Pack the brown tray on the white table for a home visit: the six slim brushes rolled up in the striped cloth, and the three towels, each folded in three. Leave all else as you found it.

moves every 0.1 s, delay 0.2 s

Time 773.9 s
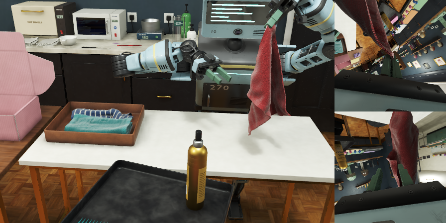C525 R558606542555532423581500558042e455610602 L583551522441547434524432430003e671578572

R506499499500505500500 L502499497500495500500
R506500499500505500500 L502500498500496500500e496502497
R505500499500504499500 L502501498500496500500e496506495
R505500499500503500500 L502501497500497500500e496504496
R504501499500503500500 L501500498500497500500
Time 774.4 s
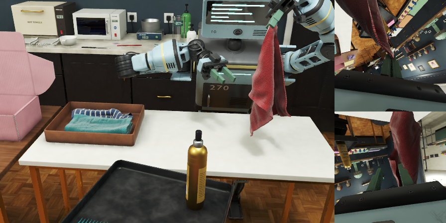C525 R561606541548531418586500551042e461609596 L584552520447547430530433432003e669578572

R503500499500503500500 L501500498500497500500
R503500500 L501500499
R502500499499502500500 L501500499500498500500
R502500499 L501499499
hold
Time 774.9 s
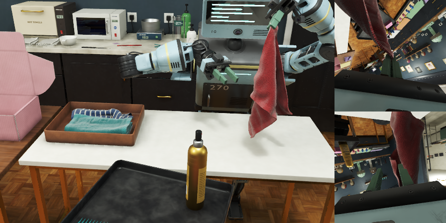C525 R563606541544531416588500547042e464608593 L585552519450547427532433434003e668578571

hold
hold
hold
hold
hold
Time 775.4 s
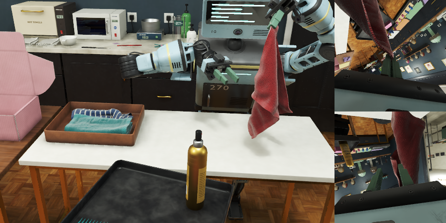C525 R564606540544531415589500546042e465607592 L585552519451547427533433434003e668578571

hold
hold
hold
hold
hold
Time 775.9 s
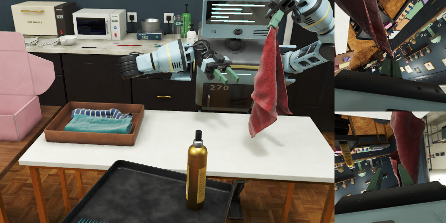C525 R564606540544531415589500546042e465607592 L585552519451547427533433434003e668578571

hold
hold
hold
hold
hold
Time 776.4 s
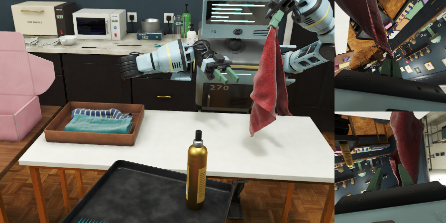C525 R564606540544531415589500546042e465607592 L585552519451547427533433434003e668578571

hold
hold
R501500499
R502500497
R503500494
R504500492
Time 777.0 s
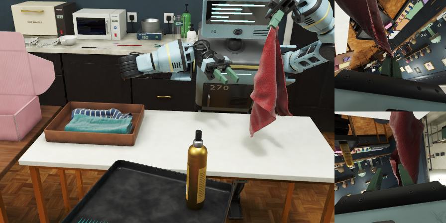C525 R564606540544531415589500546042e465607592 L585552519451547427533433434003e668578571

R505499491
R506499490
R507500488
R507500488
R507500488
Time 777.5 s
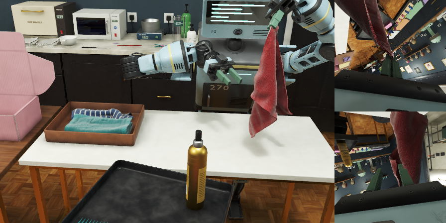C525 R566606536543531415589500546042e468608590 L585552519451547427533433434003e668578571

R506499489
R505499490
R504499492
R503500494e505496498
R502500496
